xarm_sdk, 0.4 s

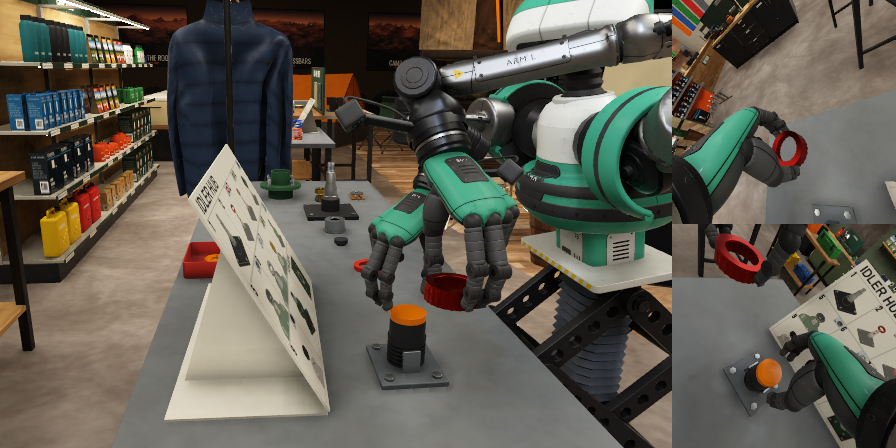R 446 276 959, 0 0 -100, 88 47 0, 61, tips 15 8 125, 23 86 126, 6 84 125, -10 41 59, -22 40 54. L 438 434 1032, 1 0 -100, 32 -95 0, 50, tips 15 -13 124, 24 -79 125, 7 -77 126, -10 -43 56, -22 -41 51. Base. Camera 643 950 1249, -14 -95 -27, -99 14 2
right.set_servo_cartesian([445.8, 276.4, 959.2, -179.9, -0.2, 118.0])
right.set_gripper_position(543)
right.move_thumb(15.4, 8.5, 124.5)
right.move_index(23.4, 85.6, 125.7)
right.move_middle(5.5, 84.0, 125.4)
right.move_ring(-9.9, 41.4, 59.3)
right.move_little(-22.0, 40.2, 54.1)
left.set_servo_cartesian([438.4, 434.3, 1032.2, 180.0, -0.4, 18.5])
left.set_gripper_position(440)
left.move_thumb(15.0, -13.4, 124.5)
left.move_index(24.3, -78.6, 125.2)
left.move_middle(6.7, -77.5, 125.8)
left.move_ring(-10.4, -42.8, 55.7)
left.move_little(-21.9, -41.5, 51.1)
base.move(0.0, 0.0, 0.0)

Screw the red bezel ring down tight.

right.set_servo_cartesian([475.3, 198.2, 981.6, -179.7, -0.4, 127.8])
right.set_gripper_position(550)
right.move_thumb(15.4, 8.4, 124.5)
right.move_index(23.4, 86.4, 125.6)
right.move_middle(6.5, 85.2, 125.4)
right.move_ring(-9.9, 40.9, 64.4)
right.move_little(-20.8, 38.9, 58.9)
left.set_servo_cartesian([438.0, 418.0, 1029.5, 179.9, -0.4, 19.3])
left.set_gripper_position(303)
left.move_thumb(18.6, -49.4, 115.5)
left.move_index(21.1, -58.0, 120.5)
left.move_middle(6.7, -61.5, 121.7)
left.move_ring(-10.6, -43.1, 55.3)
left.move_little(-21.3, -41.0, 51.6)
